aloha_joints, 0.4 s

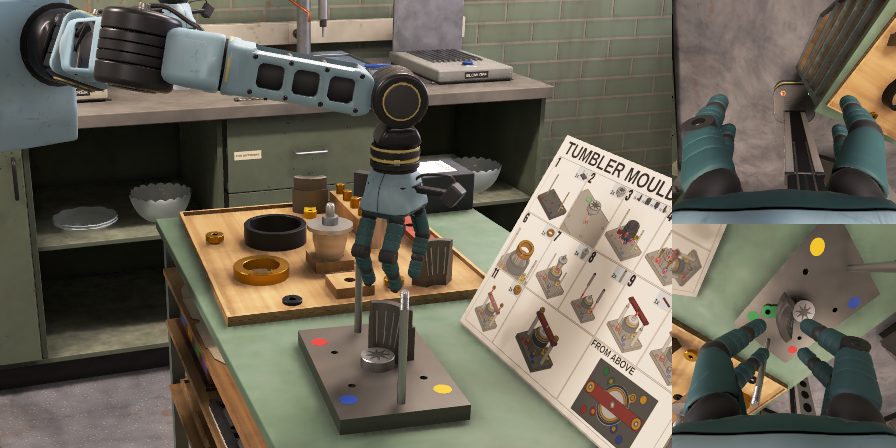R joints 65 114 -80 77 -78 79 -54, 220 -703 133, -1 -1 -100, -96 -29 1, 34, tips 19 -26 131, 19 24 131, -19 24 131, -19 -26 131. L joints 100 37 -85 101 -79 100 -24, 453 114 247, 0 0 -100, 0 -100 0, 112, tips 19 66 131, 19 -66 131, -19 -66 131, -19 66 131. Torso joints 776. Base. Camera -589 -1473 576, 64 69 -32, 74 -68 1
[1.753, 0.637, -1.475, 1.761, -1.386, 1.742, -0.424, 1.00, 0.019, 0.066, 0.131, 0.019, -0.066, 0.131, -0.019, -0.066, 0.131, -0.019, 0.066, 0.131, 1.136, 1.982, -1.404, 1.347, -1.361, 1.382, -0.935, 0.31, 0.019, -0.026, 0.131, 0.019, 0.024, 0.131, -0.019, 0.024, 0.131, -0.019, -0.026, 0.131, 0.776, 0.000, 0.000, 0.000]

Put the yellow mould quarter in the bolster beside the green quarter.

[1.755, 0.635, -1.474, 1.757, -1.384, 1.744, -0.425, 1.00, 0.019, 0.066, 0.131, 0.019, -0.066, 0.131, -0.019, -0.066, 0.131, -0.019, 0.066, 0.131, 1.136, 1.943, -1.124, 1.586, -1.428, 1.609, -0.705, 0.35, 0.019, -0.028, 0.131, 0.019, 0.028, 0.131, -0.019, 0.027, 0.131, -0.019, -0.028, 0.131, 0.775, 0.000, 0.000, 0.000]
